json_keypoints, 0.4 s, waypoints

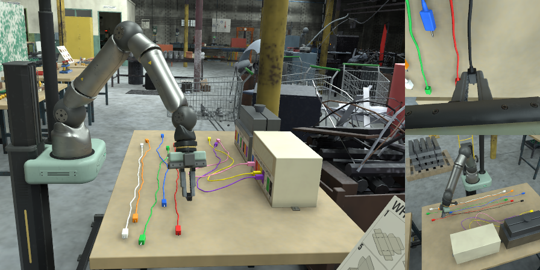R 470 -386 73, 6 -39 -92, 99 16 0, 14. Base. Camera 408 -1395 533, 9 96 -27, 100 -9 3
{"arm": {"points": [463.2, -339.8, 183.0, 453.8, -389.1, 72.7, 487.0, -383.7, 72.6]}, "base": [0.0, 0.0, 0.000]}

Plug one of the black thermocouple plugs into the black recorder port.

{"arm": {"points": [503.7, -328.3, 207.6, 521.2, -372.4, 96.9, 537.8, -361.3, 96.9]}, "base": [0.0, -0.1, 0.000]}
